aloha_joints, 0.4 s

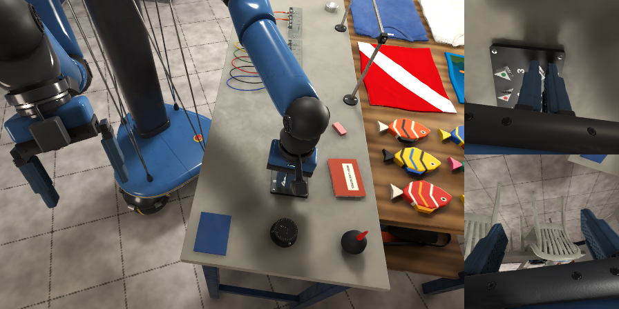R joints 11 22 123 0 -113 4, 569 -313 235, 51 -10 -85, 26 97 4, 94. L joints -17 54 29 0 -83 147, 680 37 28, 0 0 -100, -77 -64 0, 9. Torso joints 647. Camera 854 -272 623, -43 36 -83, 61 79 3
[-0.290, 0.945, 0.498, -0.003, -1.442, 2.558, 0.10, 0.197, 0.380, 2.147, -0.001, -1.979, 0.072, 1.00, 0.647]

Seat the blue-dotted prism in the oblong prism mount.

[-0.290, 0.937, 0.507, -0.002, -1.443, 2.557, 0.23, 0.197, 0.380, 2.148, 0.001, -1.981, 0.073, 1.00, 0.647]
